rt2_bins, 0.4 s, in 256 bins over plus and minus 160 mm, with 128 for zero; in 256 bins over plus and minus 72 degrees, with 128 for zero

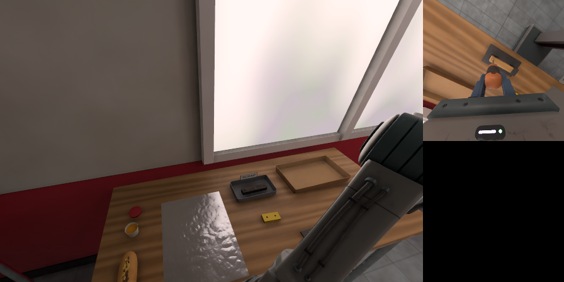R 232 -511 253, -1 0 -100, -56 83 1, 32. Base. Camera 7 126 769, 78 -24 -57, -29 -96 0

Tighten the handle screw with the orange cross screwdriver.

0 128 128 128 128 128 86 255 128 128 128
